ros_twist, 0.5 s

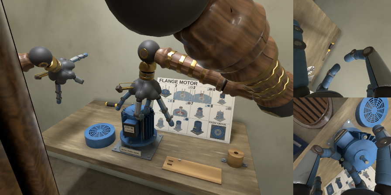R 492 -35 191, 6 14 -99, 100 1 6, 15, tips 0 -18 163, 122 0 174, 0 16 163, -129 0 171. L 582 409 289, 78 26 -57, -6 94 35, 24, tips 0 22 163, 144 0 160, 0 -22 163, -146 0 157. Base. Camera -138 -316 569, 85 35 -39, 37 -93 -2

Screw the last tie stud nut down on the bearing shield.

right_twist: {linear: {x: 0.000, y: -0.001, z: 0.000}, angular: {x: -0.32, y: -0.24, z: 1.97}}
right_gripper: {position: 0.015}
right_thumb: {thumb_x: 0.000, thumb_y: 0.000, thumb_z: 0.000}
right_index: {index_x: 0.028, index_y: 0.000, index_z: -0.021}
right_middle: {middle_x: 0.000, middle_y: 0.000, middle_z: 0.000}
right_ring: {ring_x: -0.014, ring_y: 0.000, ring_z: -0.011}
left_twist: {linear: {x: 0.000, y: 0.001, z: 0.000}, angular: {x: 0.00, y: 0.00, z: 0.00}}
left_gripper: {position: 0.025}
left_thumb: {thumb_x: 0.000, thumb_y: 0.000, thumb_z: 0.000}
left_index: {index_x: 0.000, index_y: 0.000, index_z: 0.000}
left_middle: {middle_x: 0.000, middle_y: 0.000, middle_z: 0.000}
left_ring: {ring_x: 0.000, ring_y: 0.000, ring_z: 0.000}
cmd_vel: {linear: {x: 0.000, y: 0.000}, angular: {z: 0.000}}
